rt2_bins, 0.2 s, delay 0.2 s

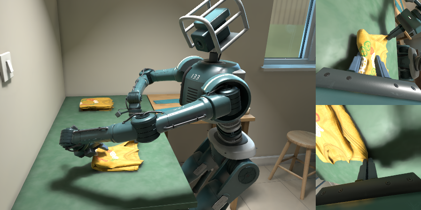R 352 -92 26, -2 36 -93, 3 -93 -36, 3. L 512 46 52, -50 -62 -61, -82 11 56, 36. Base. Camera 436 1079 616, -15 -93 -33, -99 15 3

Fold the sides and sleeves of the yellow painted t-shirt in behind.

0 128 128 128 129 128 128 247 134 134 135 128 128 128 171 128 128 128
